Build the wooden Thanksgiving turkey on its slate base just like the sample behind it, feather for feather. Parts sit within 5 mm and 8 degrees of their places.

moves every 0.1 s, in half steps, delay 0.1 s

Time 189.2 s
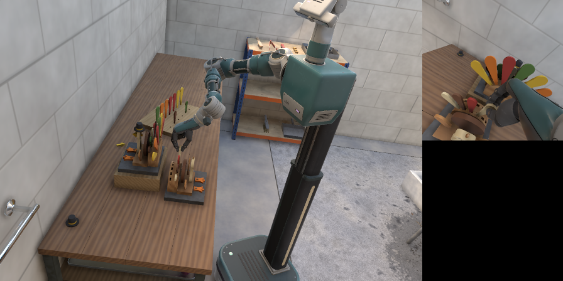C533 R493692531493598484400495507001t515537624i523553625m505553625r490543556l478542551e526637620

R503522495
R502516494t502513496i499493498m500494497e497500495
R503510497t500505499i500498499m500498499
Rt500499500i500501500m500501500
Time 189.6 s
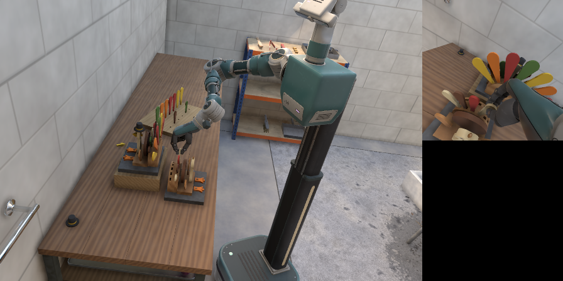C533 R493696530493598484400495507001t515537624i523554626m505553625r490543556l478542551e526638618

Rt500499500m500501500
R502500499t500498500i499502500m500502500
Rt500498500i500502500m500502500
Rt500495500i500507500m500507500r500499501l500499501
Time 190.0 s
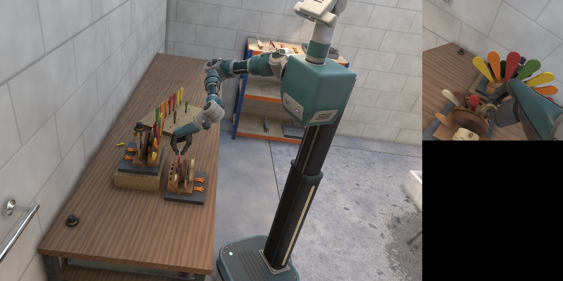C533 R493697530493598484400495507005t515535624i523555626m505555626r490543556l478542551e526638619

Rt500493500i501509500m500510500r500497503
Rt500495500r500498506l501498505
Rm501504500r500499504l500499503
Rr500500503l501499506
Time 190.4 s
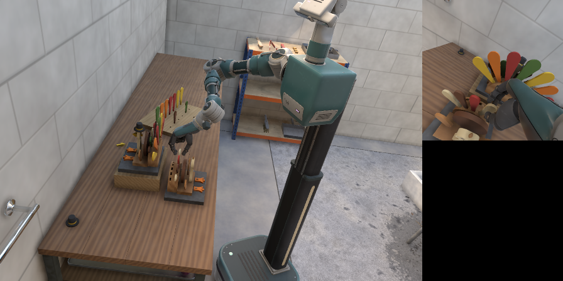C533 R493697530494598484400495507020t514529624i523564625m505564626r490540559l478541553e526638618

Rr500500502
Rr500500502l501499504
Rr500500502
Rr500500502
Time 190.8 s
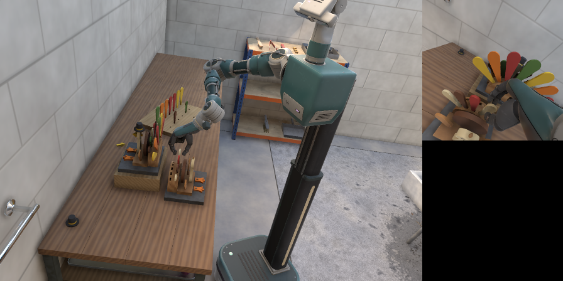C533 R493697530494598484400495507022t514528624i523565625m506565626r490540564l479539559e526638618

Rr500500502
Rr500500502
hold
Re496490501
Re484470498
Re475454493
Re472448490
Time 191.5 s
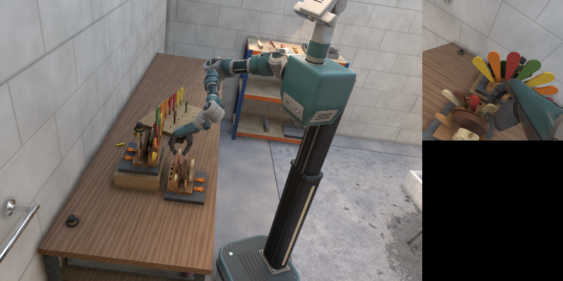C533 R493697530493598484400495507022t514528624i523565625m506565626r490540566l479539560e525636618

R502500499e472448488
Re473446486
Re474446483
Re475446479
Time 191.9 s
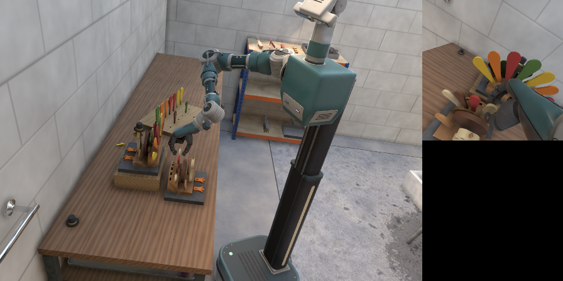C533 R493697530493598483400494507022t514528624i523565625m506565626r490540566l479539560e519626615

Re475442477
Re476442473
R502498499501500498500e479442471
Re480442468
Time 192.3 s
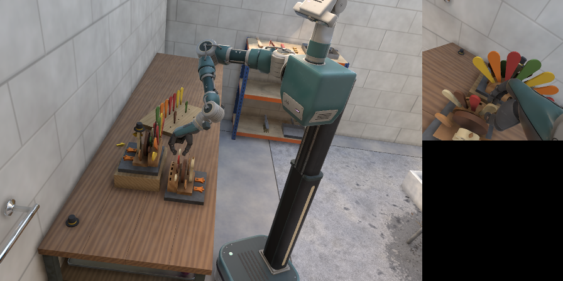C533 R493697530493598483400494507022t514528624i523565625m506565626r490540566l479539560e514615610

Re484450469
hold
hold
hold
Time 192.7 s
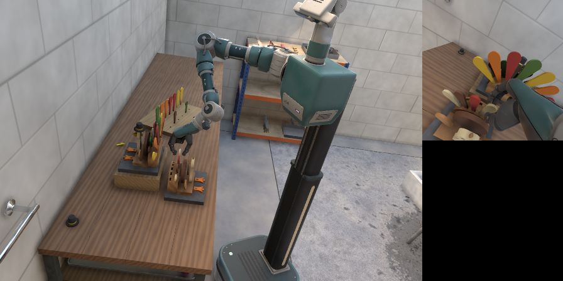C533 R493697530494598483400495507022t514528624i523565625m506565626r490540566l479539560e510606604

hold
hold
R503478503t501498500i500502500m500502500e507496519
R506454510e518494542
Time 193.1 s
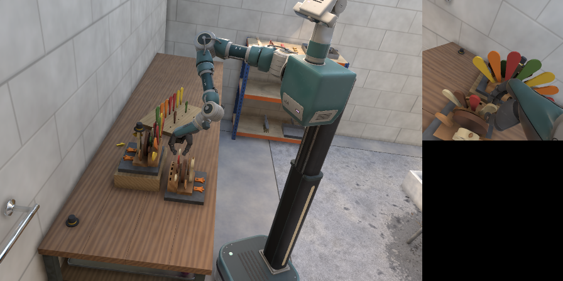C533 R493697530494598483400495507022t514528624i523565625m506565626r490540566l479539560e510606604

R507428529i500502500m500502500e536496574
R509420550500502500500
R508430577502504501500
R508446593502504501500e584496610
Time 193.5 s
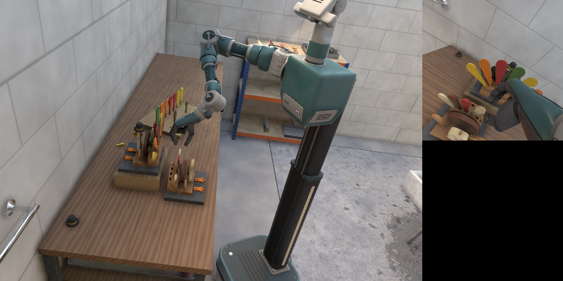C533 R494685536494598484400495508026t515526624i523567625m506567626r490540566l479539560e517604617

R505464605504504499500e602510614
R505474611502506499500e616514608
R503482611502506499500e620512594
R503488611504506501500
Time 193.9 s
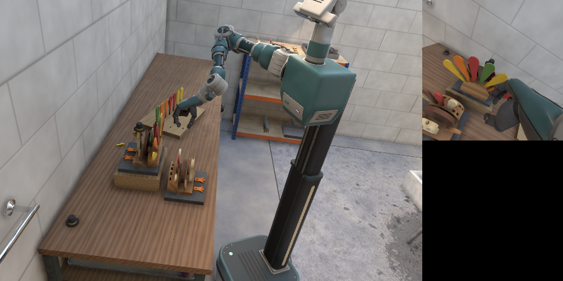C533 R494676556494599485401496511026t515526624i523567625m506567626r490540566l479539560e535604638

R503492611504506499500
R505496611504508499500
R505498613504508499500e627524543
R505500613504508499500e620524530
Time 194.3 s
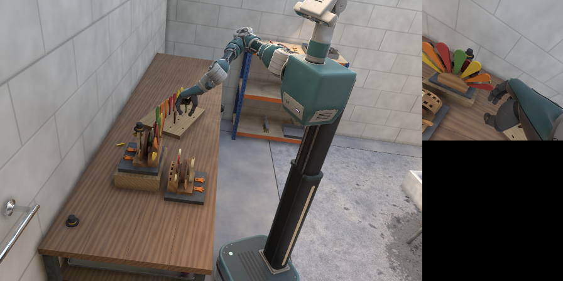C533 R495675579494599488401496515026t515526624i523567625m506567626r490540566l479539560e560607653

R503502613504508499500e610518521
R503506613504508499500e596512512
R501508612506508500500e581508505
R501510612504508499500
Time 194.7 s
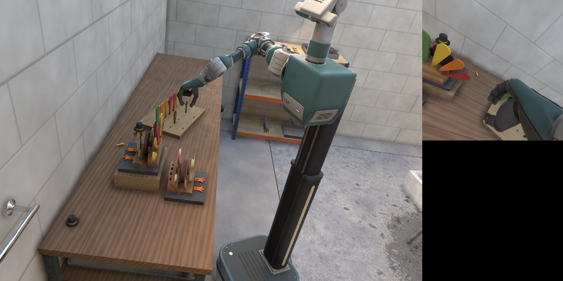C533 R495676605494599491402496521026t515526624i523567625m506567626r490540566l479539560e585611658

R501512612504508499500
R501514612504510499500
R501514610504508499500e538498498
R501516610504508499500
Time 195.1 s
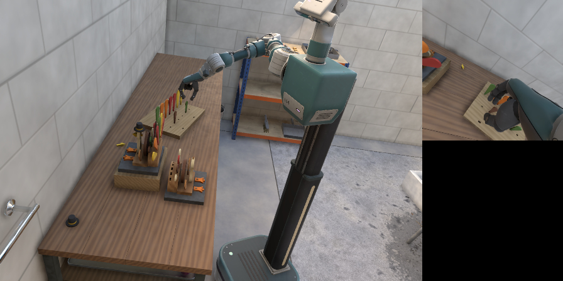C533 R495678625495600493403497526026t515526624i523567625m506567626r490540566l479539560e594610658

R501520610504508499500
R499524610504508499500
R498526607504508499500e496492501
R499530605504506501500e489494501
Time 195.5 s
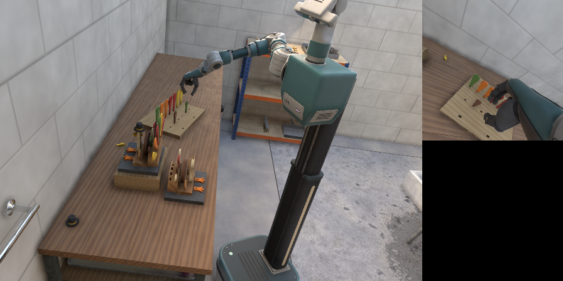C533 R495682648495600496405497530026t515526624i523567625m506567626r490540566l479539560e598608658

R500536606504506499500e483496502
R501542604504506499500e470494502
R499552597504506499500
R497562586
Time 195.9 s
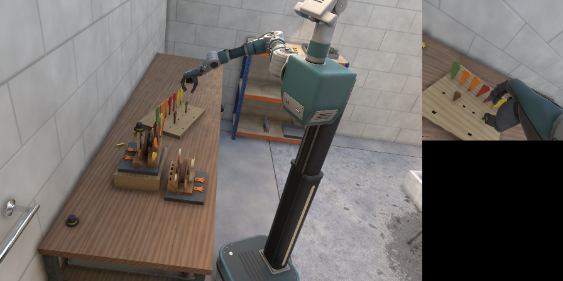C533 R494689669496600498406497534026t515526624i523567625m506567626r490540566l479539560e595607658

R497566564502504501500e442512499
R498564537
R498550514502502501500
R499534502
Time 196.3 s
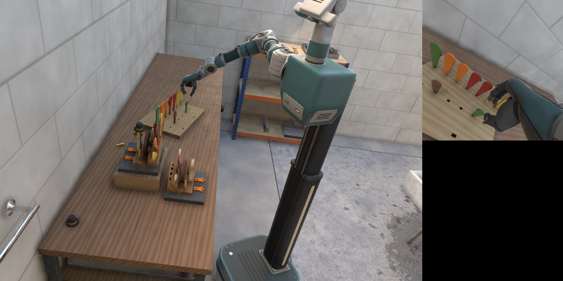C533 R493702684496600499407496537026t515526624i523567625m506567626r490540566l479539560e585609658

R501516496
hold
hold
hold
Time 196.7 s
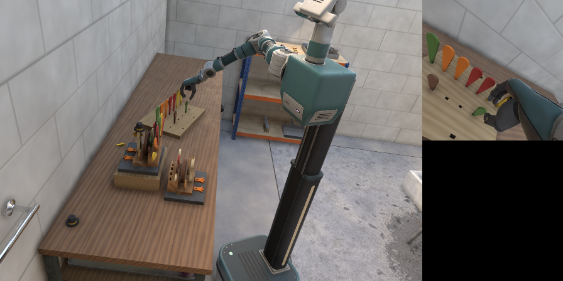C533 R493707685496600500407496537026t515526624i523567625m506567626r490540566l479539560e581609658

hold
hold
R500524492
R500544492502502501500
R500538494e471516494
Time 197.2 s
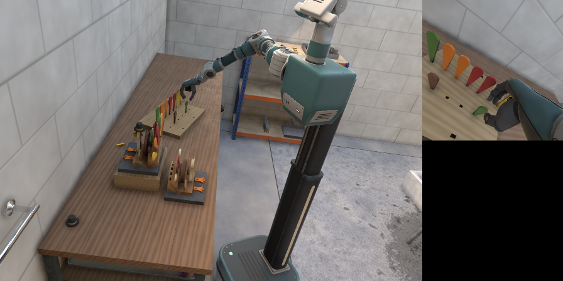C533 R493710685496600500407496537026t515526624i523567625m506567626r490540566l479539560e580609657

Re494520498
Re506516500
Re515524500
Re513524499
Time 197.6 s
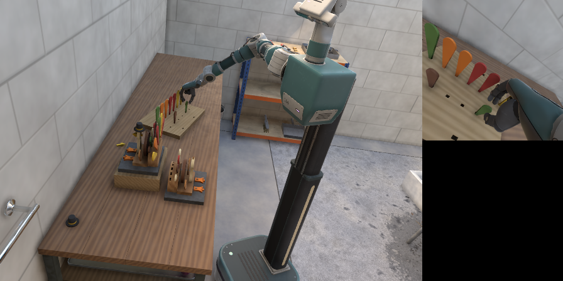C533 R492713685495600501408496538026t515526624i523567625m506567626r490540566l479539560e578613657

Re509518498
Re502512499
Re511524497
R502498494e520540495
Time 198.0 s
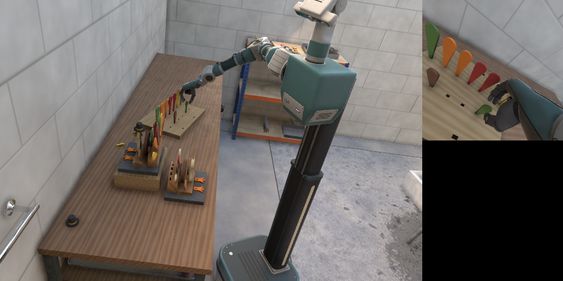C533 R493714685496600500408496538026t515526624i523567625m506567626r490540566l479539560e582617657

Re521546493
Re517542492
Re515542490
R501498496e513540489
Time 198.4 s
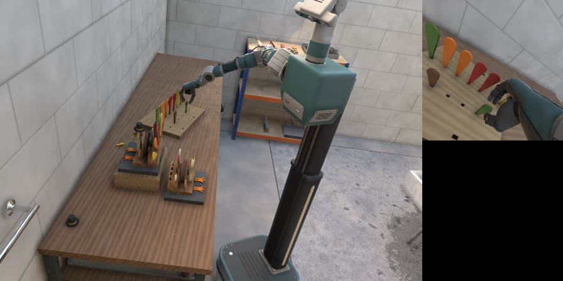C533 R493714684496600500407496538026t515526624i523567625m506567626r490540566l479539560e587625656

Re509540488
Re510540486
Re509542484
Re507544483
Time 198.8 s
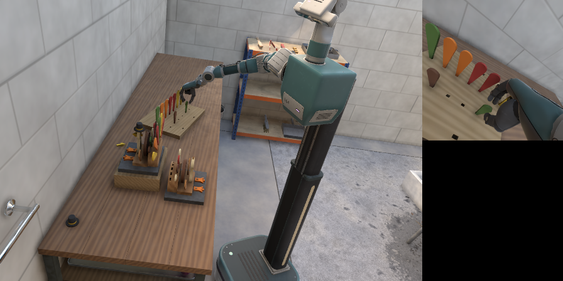C533 R493714684495600500407496538026t515526624i523567625m506567626r490540566l479539560e591633653

Re503544482
Re501544480
Re499542479
R501498498e497542479
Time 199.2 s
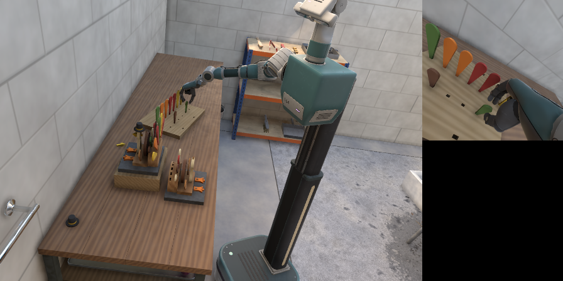C533 R493714684495600500407496537026t515526624i523567625m506567626r490540566l479539560e593642650

Re496542478
Rt500501500i500499500m500499500e492540475
R501508498t500503500m500498500
R501520498502502499500t500509498i500496499m500495498r500501498l500500499e487522486
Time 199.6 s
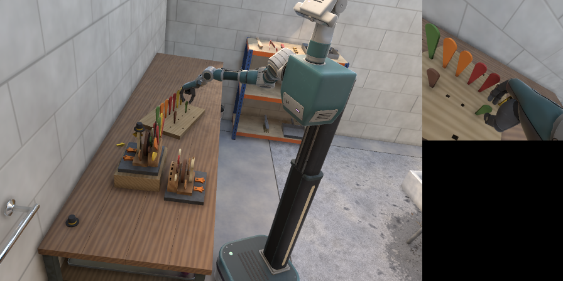C533 R493714684495600500407496537025t515526624i523567625m506567626r490540566l479539560e593650645

R501524498t500503499i500498499m500498499r500501500l500501500
Rt500508498i500495499m500496499r500500498l500500498
Rt500497501i500501501m500501501r500500501l500500501
Rt500495501i500502501
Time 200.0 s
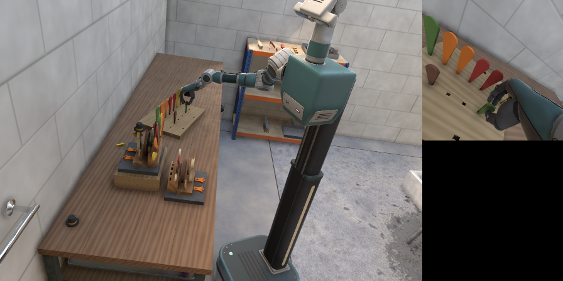C533 R492717684496600501408496538014t515534623i523563625m506563624r490540565l479539559e592653643

Rt500500502i500497501m500497501
Rt500503501
Ri500494500m500495500
Rt500506500i500493500m500494500
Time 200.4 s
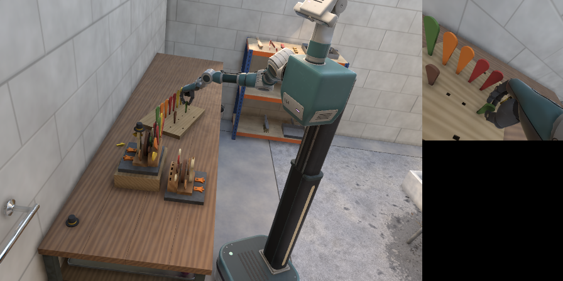C533 R492717684496600501408496538013t515533625i523561626m506560626r490541566l479539560e592653643

Rt500506500i500494500m500495500
Rt500506500i500493500m500494500
Rt500502499i500494499m500494499
Rt500508497i499495498m499497498r500500499l500500499
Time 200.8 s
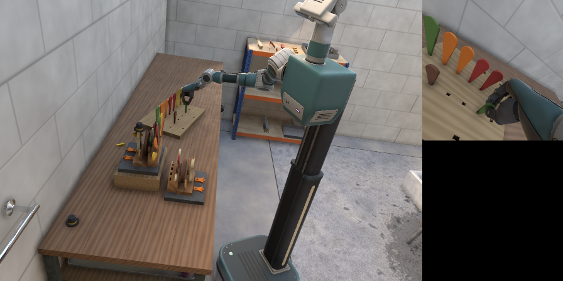C533 R492717684496600501408496538003t515537625i524555627m507555626r490541566l479539560e592653643

Rt501516493i498494496m499495496r500500497l501500497
Rt502522491i498493496m499494495
Rt502520492i498491496m500492496r500500497l501500497
Rt502518493r500500497l501500497
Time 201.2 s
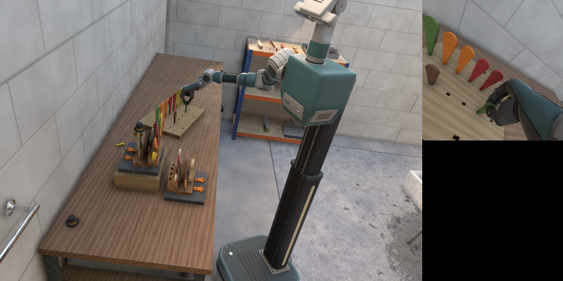C533 R492717684496600501408496538001t515539624i524554625m506555625r490540563l479539557e592653643

hold
Rr500500497l500500498
Rl500500498
Rr499500497l500500498
hold
R501498496t503518494r500501498l500501498
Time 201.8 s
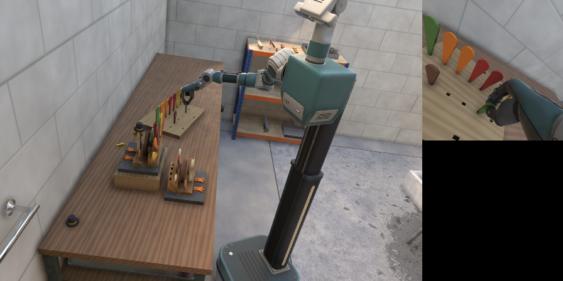C533 R492717684496600501408496538001t515539624i524554625m507555625r490540558l479539553e592653643

hold
R501498496
Rt502518493r499501499l500501499
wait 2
R501476498i497490496r500502499l500501500
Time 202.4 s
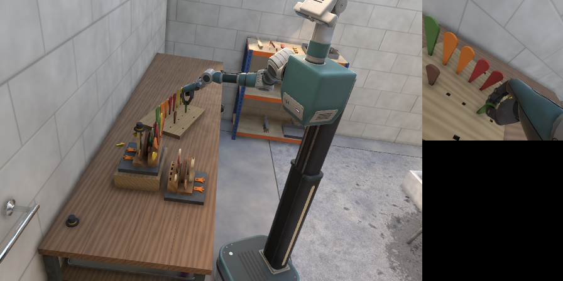C533 R492717684496600501408496538001t516539624i524554626m507555625r490542556l478541551e592653643

R501448498
R499416496
R500402485e510470517
R496402460e513478512
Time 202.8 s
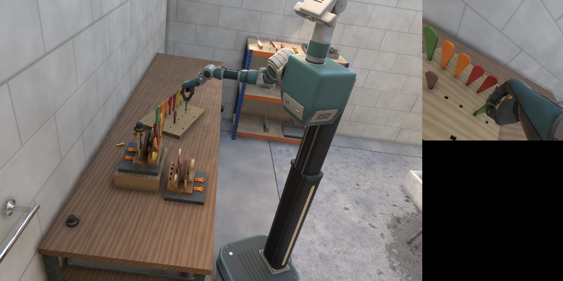C533 R492708684496600501408496538001t515539624i524554626m507555625r490543556l478542551e594650645

R495416432e515488506
R496436408e515498500
R497452396e509504496
R497468387e503508495
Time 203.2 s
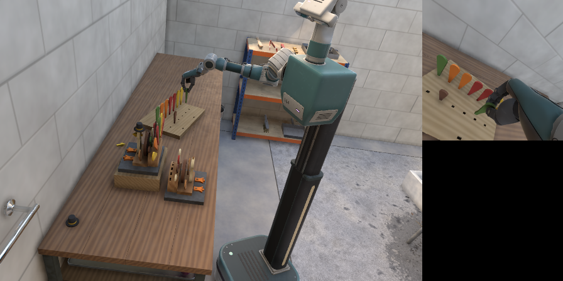C533 R492691673496600501408496538001t515539624i524554626m507555625r490543556l478542551e598647647

R496476385e497508495
R496482385498498499500e491508495
R496484385496496499500e485508496
R496488383494494498500e480508499
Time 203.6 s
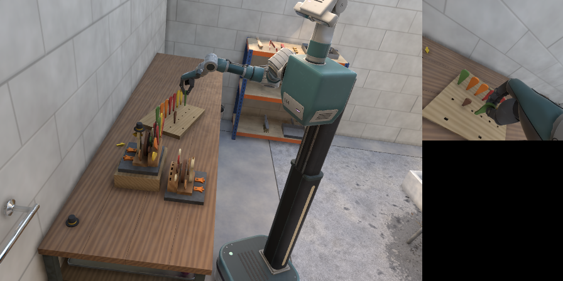C533 R491686651496600501408496538001t515539624i524554626m507555625r490543556l478542551e599649645

R496490383490492497500e473506499
R496494385488490497500e469504500
R495494387486488496500e465502501
R496496385486486496500e461502500
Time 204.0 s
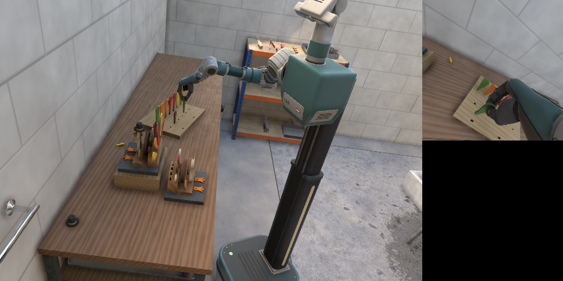C533 R491684625498600495405500532001t515539624i524554626m507555625r490543556l478542551e592650645

R496496391486484496500e458486509
R497498410488486497500e453416543
R498500431488490497500e450382555
R501502442491492495500e447384544
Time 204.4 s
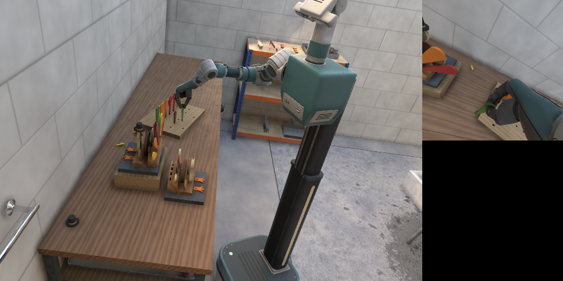C533 R490683607501599488403504524001t515539624i524554626m507555625r490543556l478542551e586645648

R501500444491492495500e448410525
R498498429491490495500e430406514
R496500406487486494500t503517493m498491495e408398502
R497504389485484494500e390396485
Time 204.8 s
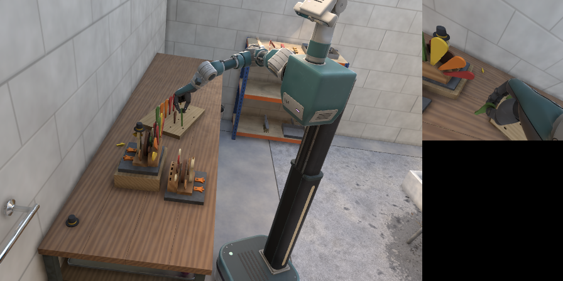C533 R490683595505598482402508518001t515539624i524554626m507555625r490543556l478542551e573623655

R496506385485484494500e387410467
R498506385486484492500
R498506385488486492500
R500508384489488493500e406482441
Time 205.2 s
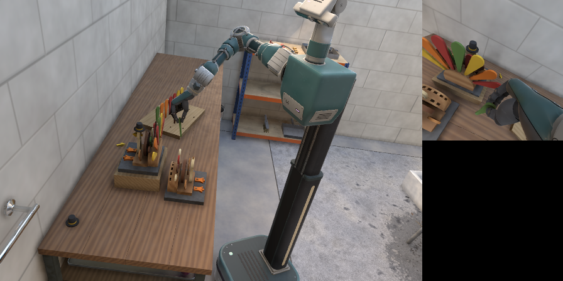C533 R489685572512596474401514507001t516539624i523554626m505554625r490543556l478542551e550604648

R500510384489490495500e425526449
R504516400491492495500e438538452
R503516418492494498500e447518452
R504520445
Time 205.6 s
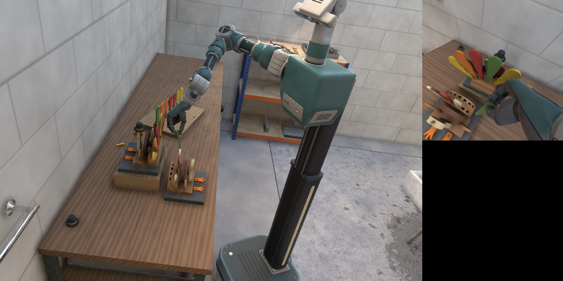C533 R489687550518593469402519498001t516539624i523554626m505554625r490543556l478542551e532604636

R508522469
R507516489
hold
hold
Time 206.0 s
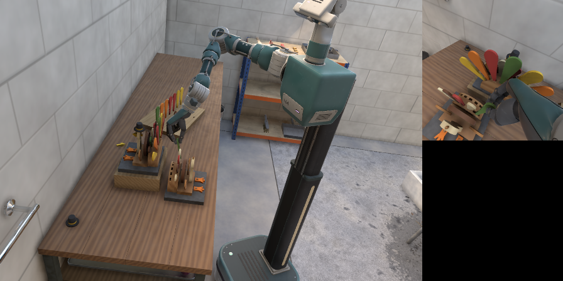C533 R490691542519593467402519497001t516539624i523554626m505554625r490543556l478542551e527606630

hold
R502500499500498500500m500492497
hold
hold
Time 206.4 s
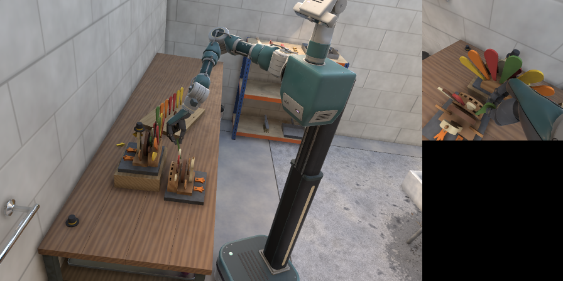C533 R490691542519592467402519496001t516539624i523554626m506554625r490543556l478542551e527606630

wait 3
R504498499
R504498501
hold
hold
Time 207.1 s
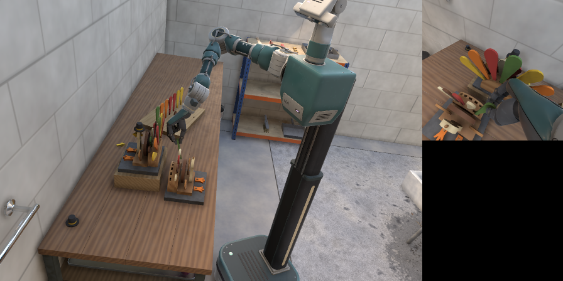C533 R490691542519592467402519496001t516539624i523554626m506554625r490543556l478542551e527606630

hold
R500506494504500501500
R497514489506498502500
R497514487
R500510492t502518494m500492496
